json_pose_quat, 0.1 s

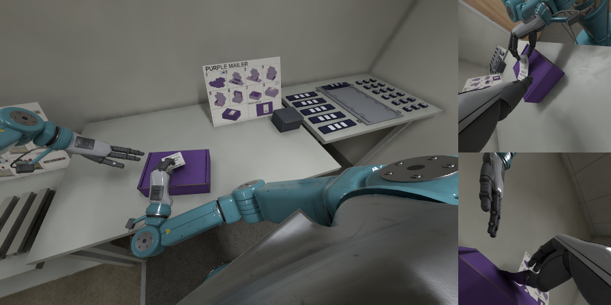R 501 -33 120, 72 -51 -47, 38 -27 88, 14, tips 15 33 124, 21 61 126, 4 62 125. L 646 135 125, 34 4 -94, 35 92 16, 30, tips 55 -104 74, 27 -144 97, 4 -154 102. Base. Head -33 50. Camera 140 -42 559, 54 -35 -77, -54 -84 0
{"right": {"position": [0.501, -0.033, 0.120], "rotation": [0.458, 0.760, 0.394, 0.238], "gripper": 0.014, "thumb": [0.015, 0.033, 0.124], "index": [0.021, 0.061, 0.126], "middle": [0.004, 0.062, 0.125]}, "left": {"position": [0.646, 0.135, 0.125], "rotation": [0.166, 0.189, 0.966, 0.052], "gripper": 0.030, "thumb": [0.055, -0.104, 0.074], "index": [0.027, -0.144, 0.097], "middle": [0.004, -0.154, 0.102]}, "base": [0.000, 0.000, 0.000], "head": [-0.576, 0.872]}

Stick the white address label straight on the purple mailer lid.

{"right": {"rotation": [0.456, 0.756, 0.402, 0.243], "thumb": [0.015, 0.032, 0.124], "index": [0.021, 0.061, 0.125]}, "left": {"thumb": [0.056, -0.104, 0.075]}}
